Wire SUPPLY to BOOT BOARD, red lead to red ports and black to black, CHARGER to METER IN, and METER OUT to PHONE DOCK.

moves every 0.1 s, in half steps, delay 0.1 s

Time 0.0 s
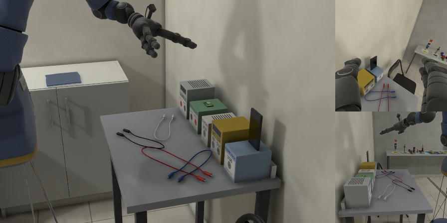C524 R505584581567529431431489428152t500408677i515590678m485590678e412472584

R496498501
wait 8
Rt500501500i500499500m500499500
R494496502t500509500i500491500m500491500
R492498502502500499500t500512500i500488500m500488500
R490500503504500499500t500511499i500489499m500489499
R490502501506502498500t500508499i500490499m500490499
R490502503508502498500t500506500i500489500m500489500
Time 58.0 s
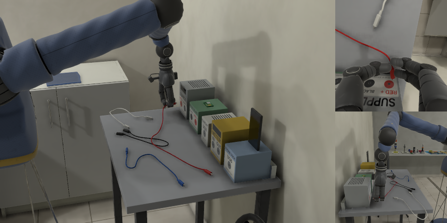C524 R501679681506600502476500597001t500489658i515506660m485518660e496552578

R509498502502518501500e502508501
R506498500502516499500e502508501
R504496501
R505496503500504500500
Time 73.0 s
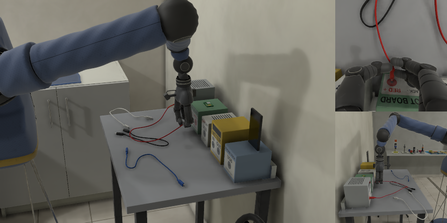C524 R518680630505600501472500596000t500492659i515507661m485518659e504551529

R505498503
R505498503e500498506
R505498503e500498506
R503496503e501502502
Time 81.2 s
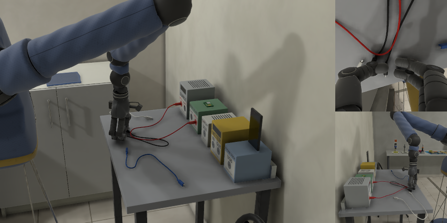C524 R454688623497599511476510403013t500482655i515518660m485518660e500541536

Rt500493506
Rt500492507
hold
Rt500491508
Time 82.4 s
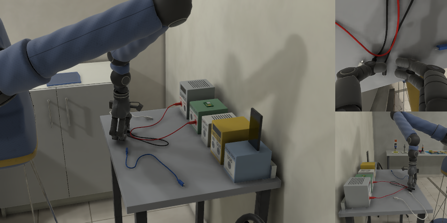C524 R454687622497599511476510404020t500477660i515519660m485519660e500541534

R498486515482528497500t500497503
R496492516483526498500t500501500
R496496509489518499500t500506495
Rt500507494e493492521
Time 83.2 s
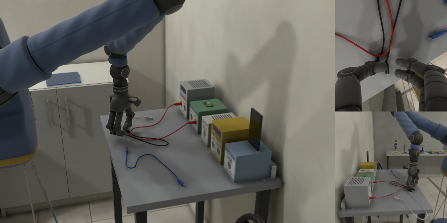C524 R454685624500600500457500410018t500479659i515519660m485519660e497535548

hold
R490500509500482500500
R480502516500464500500
R475504521500456500500
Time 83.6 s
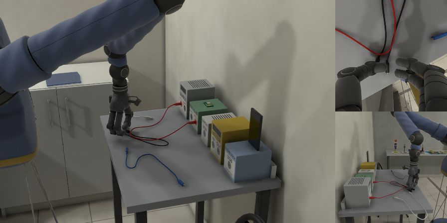C524 R453685625500600500466500406018t500479659i515519660m485519660e497535548

R477504521500458500500
R485512513500474500500
R491518505
R496516499
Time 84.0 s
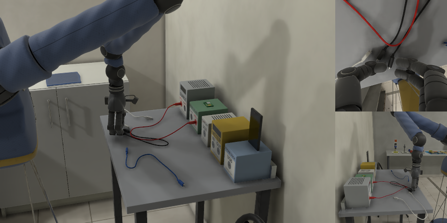C524 R449687629500600500489500401018t500479659i515519660m485519660e496536555

R497510497
R497504490
R498500484e502498485
R502498479
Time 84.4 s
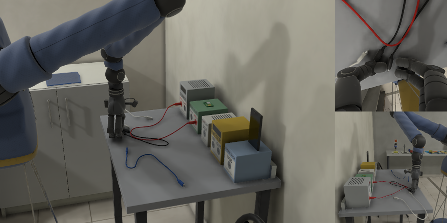C524 R449690627500600500489500401018t500479659i515519660m485519660e497538555

R506498478
R507498479
R507498479
R506498484
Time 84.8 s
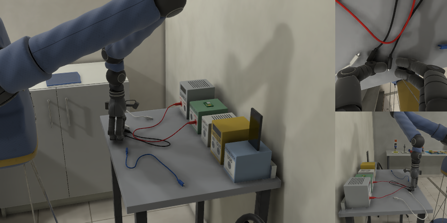C524 R451689622500600500489500401018t500479659i515519660m485519660e497538550

R505498488
hold
hold
hold
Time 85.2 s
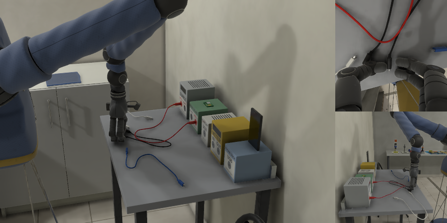C524 R452689620500600500488500401018t500479659i515519660m485519660e498538547

hold
hold
hold
R497498488500496500500
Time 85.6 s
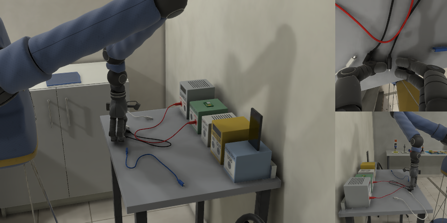C524 R452689620500600500488500401018t500479659i515519660m485519660e498538547

R499496480500494500500
R503496487501496502500
R506496500
R514498505501500504500
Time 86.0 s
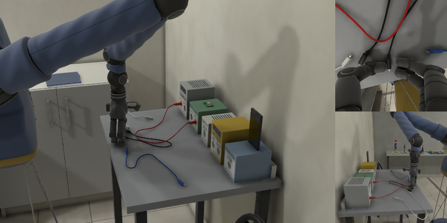C524 R452689617499600500491500400018t500479659i515519660m485519660e498538544

R519498503499500504500e505504474
R522498498500500506500e504504470
R522498498
R518502499
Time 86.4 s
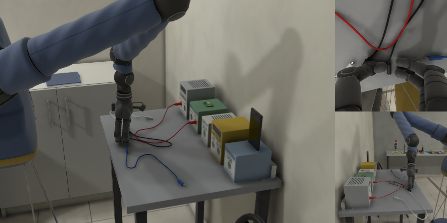C524 R457689618495600500491500400018t500479659i515519660m485519660e499538540

R508506500500500500500
hold
hold
Ri500501501
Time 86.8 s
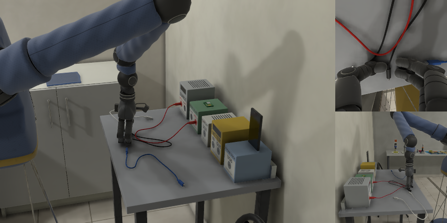C524 R459690617495600500491500400018t500479659i515519659m485519660e500539537

hold
hold
Rt500505500i500496501m500495500
hold
Ri500496501m500495500
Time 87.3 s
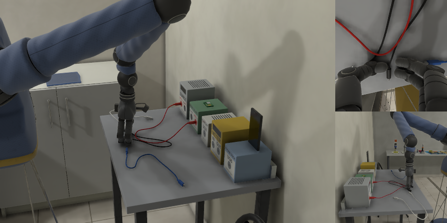C524 R459690617495600500491500400013t500481659i515518660m485517660e499539538

Rt500504500i500495500m500495500
R499500502i500495500m500495500
Rt500503500i500495500m500495500
Rt500498500i500496501m500500499
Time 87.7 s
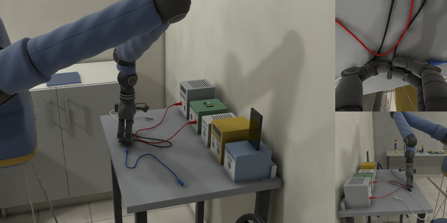C524 R459690617495600500491500400005t500485659i515513660m485512661e499539538

Ri500495500
Ri500495500
Ri500495500
Ri500495500
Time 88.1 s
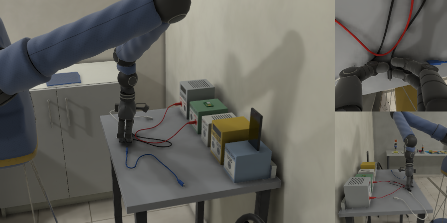C524 R459690617495600500491500400005t500483659i515509660m485513660e499539537

Ri500495500
Rt500501500i500498500
Rt500504498i500498499m500498499
Rm500497499
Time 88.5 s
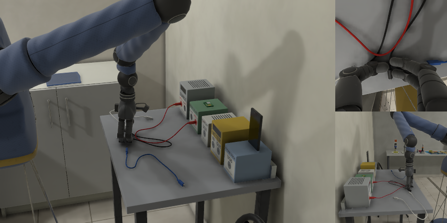C524 R459690617495600500491500400004t500483659i515506660m485513660e499539537

Rt500504498
hold
hold
R498490501
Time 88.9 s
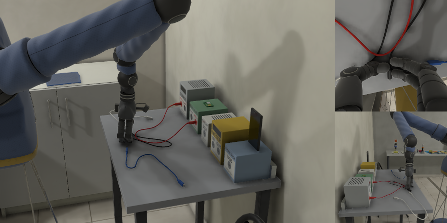C524 R459690617495600500491500400002t500485658i515506660m485512660e499539538

R498482499
R501472487t500503499
R505466474
R515450458503502497500
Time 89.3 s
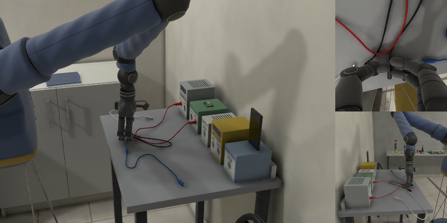C524 R459686615495600500491500400001t500485658i515506660m485512660e499537535

R525438454506508492500e475458409
R534438464507530488500e473458416
R538448481509550487500e476470436
R537462498509562489500e487484454
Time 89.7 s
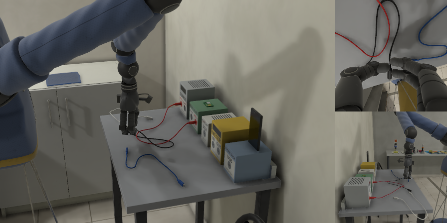C524 R466674607502600506477506403001t500485658i515506660m485512660e494529518

R535470507510566491500e492492471
R530478510511566495500e493496483
R529482515512566497500
R528486517510566499500
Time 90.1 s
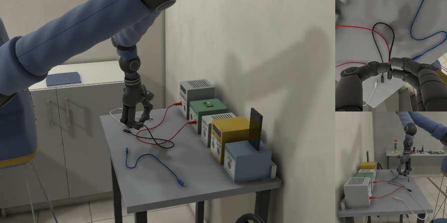C524 R474669608511599511435515425001t500485658i515506660m485512660e491526512

R528488519510566499500
R526490520511566501500e503504503
R527492522511566503500e503504503
R527492524511566503500e506508507
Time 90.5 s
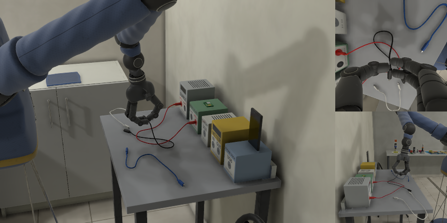C524 R480667612515598512408519466001t500486658i515506660m485512660e492526512

R527494524511566503500e508512508
R528496526512568505500e510514512
R526498528510566508500e511516516
R527500532508566508500e514518519
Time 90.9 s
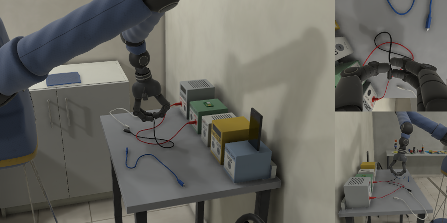C524 R487666617517598512402515516001t500486658i515506660m485512660e493527515

R529502531508566508500e514520521
R532502533508566508500e513522523
R532504535507566509500m500497499e514524527
R533508538505566511500e516530535
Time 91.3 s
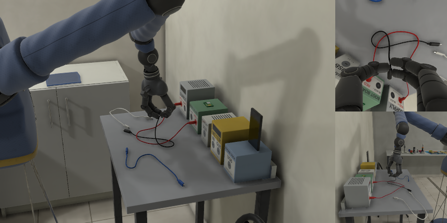C524 R494667624516598510421507560001t500486658i515506660m485512660e495531520

R537512544503566512500t500503499e519532540
R544520552501562510500i500497499e521538552
R547526558499556511500e520544563
R549534557498540509500e518546564
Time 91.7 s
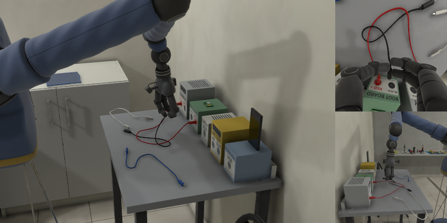C524 R502671634510599505457500590001t500486658i515506660m485512660e499537530

R544536552497520505500e515542560
R532530541499506502500e511534547
R520522528e507524531
R510510512
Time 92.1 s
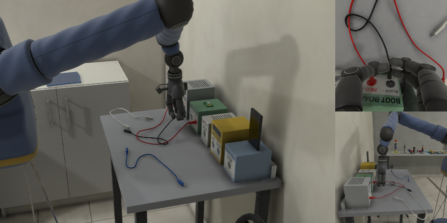C524 R511678644506600501470500595000t500486658i515505660m485512660e501545543

hold
hold
hold
hold
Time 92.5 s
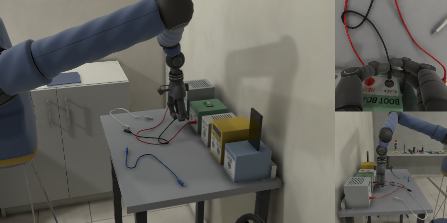C524 R512679644507600502470500595000t500486658i515505660m485512660e502546544

R501498504500502500500
R506500507
R506502507498502501500
R505500505
R505498505
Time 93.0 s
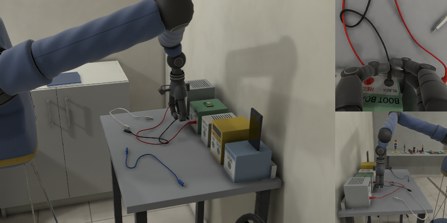C524 R513680645506600502471500596000t500486658i515505660m485512660e502546545

R505498505
R505498503
R507496502
R507496502
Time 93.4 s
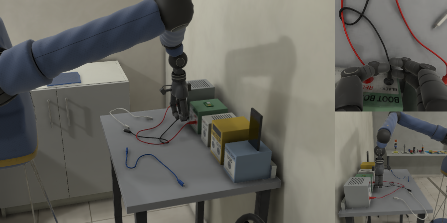C524 R515680646506600501471501596000t500486658i515505660m485512660e502547546

R505498503
R503498503
Rt500504498m500496498
Ri500497498
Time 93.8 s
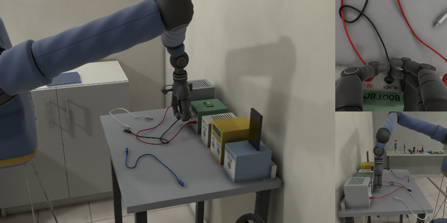C524 R516680646506600501471501596000t500486658i515505660m485512660e502547546

Rt500505497m500496498
Ri500496498m500495498
Rt500506497
R501496502i500496498
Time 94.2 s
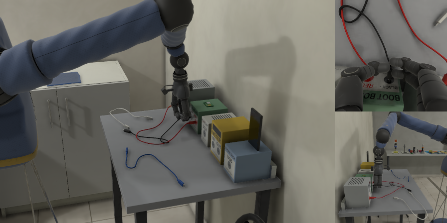C524 R516680646506600501471501596000t500486658i515505660m485511660e502547546

R505496503t500507496i500496497m500494497
R509496504i500495497
R510496506t500508496m500493497
R510496506i500495497
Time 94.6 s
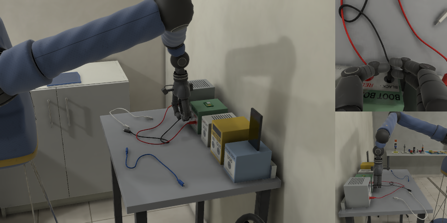C524 R517680646506600501471501596000t500486658i515504659m485511660e502547547

R507496504t500506497i500497498m500495498
R507494504t500505497i500497499
Rt500506497
R507496504i500496498
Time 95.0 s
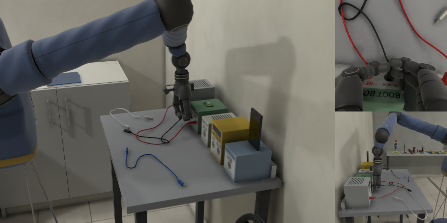C524 R518680647506600501471501596000t500486659i515504659m485511660e502548547

hold
Rt500508496i500495497m500494497
Rm500493497
Rt500508495i500495497
Rt500509495
Ri500494496m500492496
Rt500509494
R507496502t500505496i500500498m500496497
R505496503t500498499i500509500m500504499
R503496503t500492501i500516501m500509500
R501494502t500492501i500516501m500509501
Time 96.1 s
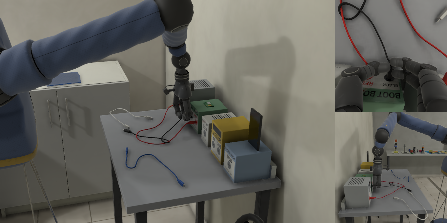C524 R518680647506600501471501596003t500485658i515508659m485513659e502548547

R498496501t500492501i500510501
R491498498t500497499i500503500
Rt500500499
hold
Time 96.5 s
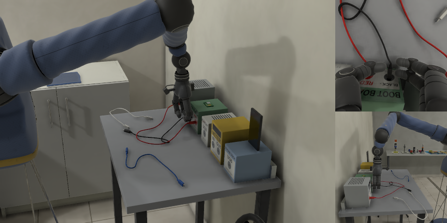C524 R518680647506600501471501596020t500477659i515520660m485520660e502548547

hold
hold
R496490501t500497500i500503500m500503500
R494480500
R492468500i500503500
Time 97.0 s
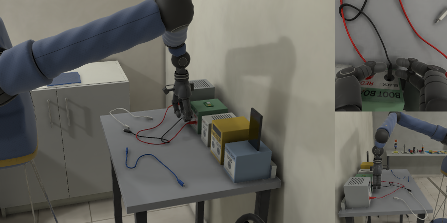C524 R517679647506600501471501596021t500478658i515521660m485521660e502547546

R487464497e492478494
R469466494501494498500
R451474489505486495500
R440482485506468492500
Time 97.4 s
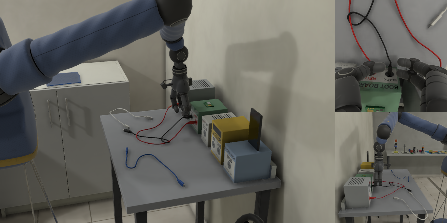C524 R514673646507600502469500595025t500475658i515523660m485523660e500542544

R437490484504452493500e494480471
R438496486502440491500e492478479
R441498489500434492500e492480486
R443502489496432493500e493484490
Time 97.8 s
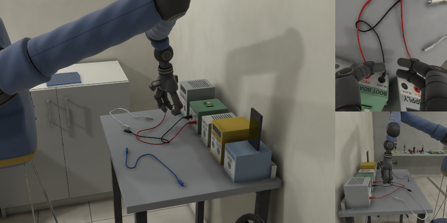C524 R502671643512599508441500581025t500475658i515523660m485523660e499537538

R445500488496434493500e492484494
R445502488494434493500e491484498
R447502488492432494500e493486504
R449504487490432494500e494488508
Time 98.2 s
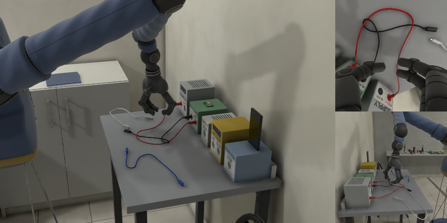C524 R490671640513599511410507543025t500475658i515523660m485523660e496532537

R449504489491434496500e492486510
R450508491491434496500e493488512
R451506489489432499500e494490514
R451506489488432501500e494492516
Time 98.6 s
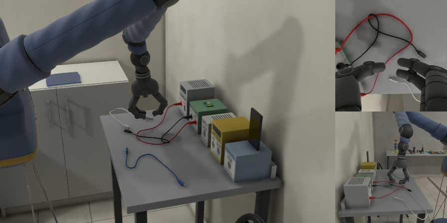C524 R480673637511599511401512494025t500475658i515523660m485523660e494529540

R449508489488434501500e493494521
R450512491488434503500e494496524
R452514491489434505500e497498526
R454516490489442505500
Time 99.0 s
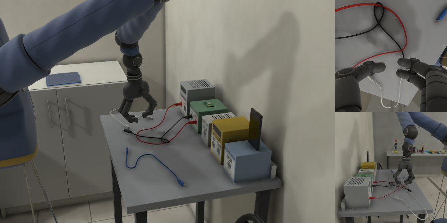C524 R470675635506600506416509446025t500475658i515523660m485523660e492526545

R458520491491452507500
R469522494493470506500
R478520496495484504500
R489512499
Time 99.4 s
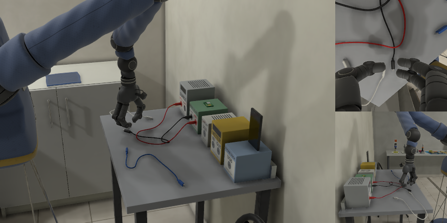C524 R461680632501600501440501420025t500475658i515523660m485523660e492527551

hold
R498498501
hold
hold
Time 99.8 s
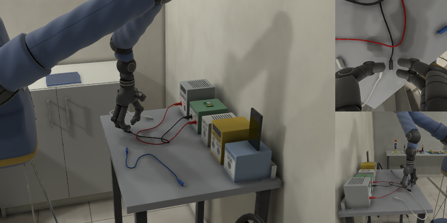C524 R460682632500600500442500419025t500475658i515523660m485523660e493528552

hold
hold
R502506499501496504500t500503499i500499499m500498499
R505516496504492505500t500508497i500494497m500494497
R507522494504490505500t500502500i500499500m500498500
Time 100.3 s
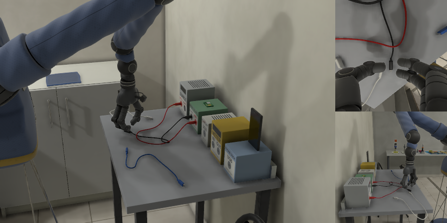C524 R461683632499600501443500418023t500477658i515523660m485522660e493529552

R505520495503490503500t500506498i500494498m500495498e512520484
R502520499503494503500t500499502i500499501m500500501e510518491
R500520500t500502499i500497499m500497499
R498516501t500497502i500501502m500501502
